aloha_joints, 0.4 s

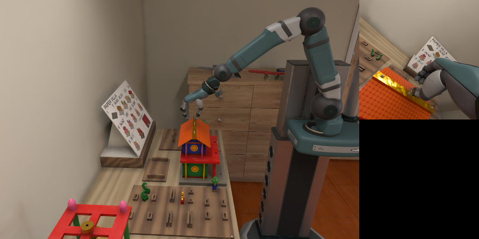R joints 96 15 115 10 0, 16 -542 271, -1 -6 -100, -11 -99 6, 21, tips 16 30 124, 21 65 125, 4 66 125. Torso joints 636. Base. Camera 1076 -524 745, -91 -6 -42, -6 100 -1
[1.680, 0.254, 2.009, 0.176, -0.001, 0.22, 0.016, 0.030, 0.124, 0.021, 0.065, 0.125, 0.004, 0.066, 0.125, 0.636, 0.000, 0.000, 0.000]

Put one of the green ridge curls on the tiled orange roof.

[1.675, 0.313, 1.980, 0.038, 0.481, 0.27, 0.015, 0.026, 0.125, 0.021, 0.067, 0.126, 0.004, 0.068, 0.125, 0.636, 0.000, 0.000, 0.000]
